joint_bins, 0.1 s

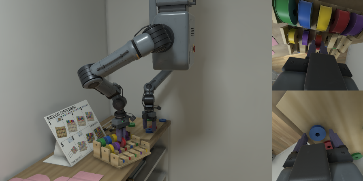R joints 5 63 -58 104 -44 -37 42, 233 -351 36, 0 0 -100, 87 -49 0, 76. L joints 63 15 -112 99 -65 -30 145, 296 41 105, 0 0 -100, -46 -89 0, 18. Torso joints 761. Base. Camera -230 1409 677, 29 -94 -20, -96 -29 -3

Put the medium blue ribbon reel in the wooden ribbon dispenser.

128 127 128 126 129 128 126 97 126 128 127 126 130 127 126 0 128 128 128 128
